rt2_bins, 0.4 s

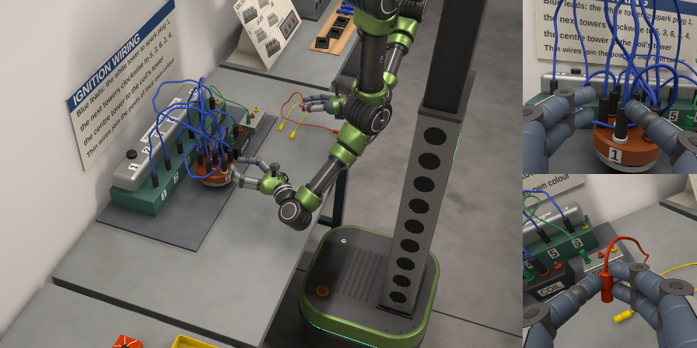R 308 -38 136, 94 -13 -33, -21 -95 -23, 6, tips 0 -15 145, 12 8 146, -12 8 147. L 395 317 136, 98 -10 16, -10 -99 0, 28, tips 0 23 146, 12 -22 147, -12 -22 147. Base. Camera -205 1598 1420, 28 -68 -68, -93 -38 0

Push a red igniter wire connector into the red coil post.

0 134 148 133 96 96 161 255 128 128 128 128 128 128 128 128 128 128 128 128 128 128 128 200 128 128 128 128 128 128 128 128 128 128 128 128
